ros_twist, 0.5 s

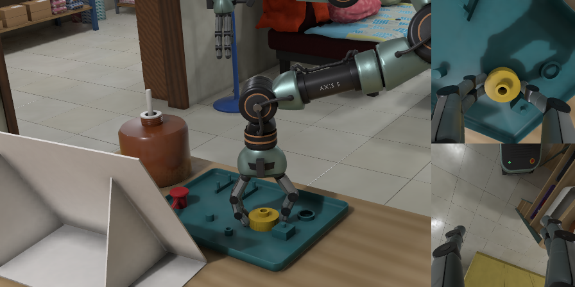R 487 -202 200, 0 0 -100, 0 100 0, 126, tips 0 -75 146, 12 74 147, -12 74 147. L 349 406 22, 0 0 -100, -100 -1 0, 53, tips 0 35 146, 12 -35 147, -12 -34 147. Base. Camera 237 1530 645, 16 -91 -38, -99 -14 -7

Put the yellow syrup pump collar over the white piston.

right_twist: {linear: {x: 0.000, y: 0.000, z: 0.000}, angular: {x: 0.00, y: 0.00, z: 0.00}}
right_gripper: {position: 0.126}
right_thumb: {thumb_x: 0.000, thumb_y: 0.000, thumb_z: 0.000}
right_index: {index_x: 0.000, index_y: 0.000, index_z: 0.000}
right_middle: {middle_x: 0.000, middle_y: 0.000, middle_z: 0.000}
left_twist: {linear: {x: 0.009, y: -0.005, z: 0.043}, angular: {x: 0.00, y: 0.00, z: 0.02}}
left_gripper: {position: 0.036}
left_thumb: {thumb_x: 0.000, thumb_y: -0.025, thumb_z: -0.007}
left_index: {index_x: 0.000, index_y: 0.018, index_z: -0.003}
left_middle: {middle_x: 0.000, middle_y: 0.018, middle_z: -0.003}
cmd_vel: {linear: {x: 0.000, y: 0.000}, angular: {z: 0.000}}
